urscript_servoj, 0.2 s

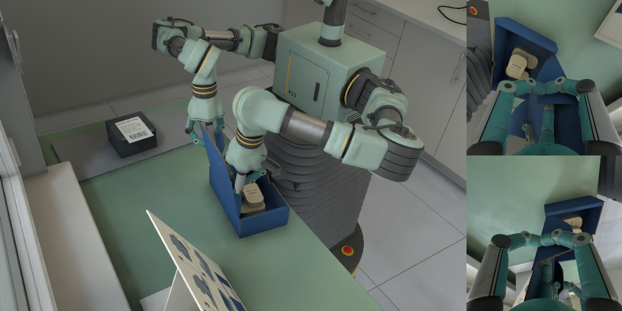R joints 102 15 -81 95 -115 114 101, 466 16 148, 2 13 -99, -56 82 10, 2, tips 0 -11 134, 8 -3 132, -4 7 129. L joints 108 41 -91 98 -107 113 62, 491 182 150, -2 -14 -99, 76 64 -11, 1, tips 0 7 132, 3 -2 132, -14 2 132. Torso joints 178. Base. Camera 980 739 839, -50 -60 -63, -79 61 4
servoj([1.7876, 0.2569, -1.4137, 1.6569, -2.0041, 1.9937, 1.7589]) # right
rq_move(251) # right
set_thumb([0.000, -0.011, 0.134]) # right
set_index([0.008, -0.003, 0.132]) # right
set_middle([-0.004, 0.007, 0.129]) # right
servoj([1.8877, 0.7119, -1.5853, 1.7090, -1.8631, 1.9682, 1.0813]) # left
rq_move(254) # left
set_thumb([0.000, 0.007, 0.132]) # left
set_index([0.003, -0.002, 0.132]) # left
set_middle([-0.014, 0.002, 0.132]) # left
set_torso([0.178])
set_base([0.000, 0.000, 0.0000])

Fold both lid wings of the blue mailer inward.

servoj([1.7811, 0.2331, -1.4073, 1.6281, -2.0130, 1.9971, 1.8419]) # right
rq_move(233) # right
set_thumb([0.000, 0.011, 0.117]) # right
set_index([-0.017, -0.010, 0.108]) # right
set_middle([0.010, -0.006, 0.112]) # right
servoj([1.8799, 0.6871, -1.5793, 1.7091, -1.8696, 1.9710, 1.1830]) # left
rq_move(231) # left
set_thumb([0.000, -0.011, 0.117]) # left
set_index([-0.018, 0.011, 0.108]) # left
set_middle([0.011, 0.006, 0.111]) # left
set_base([0.000, 0.000, -0.0005])
